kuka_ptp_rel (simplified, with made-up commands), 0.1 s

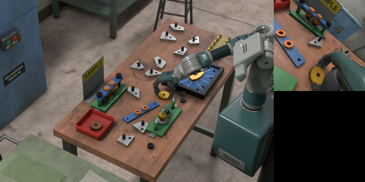R joints 99 60 -113 120 -127 53 -116, 518 -166 17, -1 0 -100, 98 19 -1, 42, tips 15 20 124, 24 76 125, 6 77 125, -10 40 62, -21 39 56. Torso joints 641. Base. Camera -361 1112 1347, 48 -59 -65, -76 -65 3

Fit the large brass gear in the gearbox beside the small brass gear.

PTP_REL {A1 0.71, A2 0.12, A3 0.31, A4 0.38, A5 0.91, A6 0.61, A7 -0.36}
GRIP(27.0)
SET_ring({ring_x 0.1, ring_y -0.1, ring_z -1.7})
SET_little({little_x -0.6, little_y 0.0, little_z -1.6})
